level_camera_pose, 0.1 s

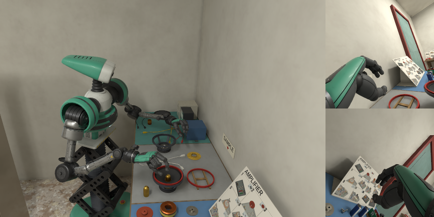R 17 649 822, 69 63 -36, 64 -76 -10, 29, tips 15 25 124, 23 68 125, 6 69 126, -10 40 66, -21 39 59. L 144 680 1233, 28 50 -82, -51 80 31, 29, tips 14 -24 124, 24 -69 125, 6 -69 126, -10 -40 66, -21 -39 59. Base. Camera 886, 1 38 92, 100 -2 0
R504662456569563464564424490029t500500500i500500500m500500500r500500500l500500500 L536670558528550418449580531029t500500500i500500500m500500500r500500500l500500500 B500500500

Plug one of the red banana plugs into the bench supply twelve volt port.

L536670570546550427462586535029l500500499
